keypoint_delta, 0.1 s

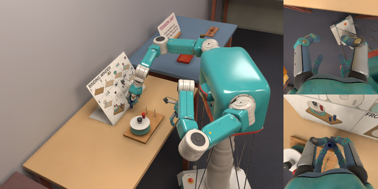R -142 1133 1348, -36 93 -11, 79 36 49, 14, tips 0 -14 123, 12 0 123, 0 13 123, -14 0 123. L 120 1007 1029, -8 100 3, -36 -5 93, 69, tips 0 41 123, 41 0 123, 0 -41 123, -41 0 123. Base. Camera 1216, -4 62 78, 100 7 0

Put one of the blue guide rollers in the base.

R531474483515507506493497492t500507497i491500495m500489494r510500495 L500500500498500504502500496t500500500m500500500r500500500 B500500500
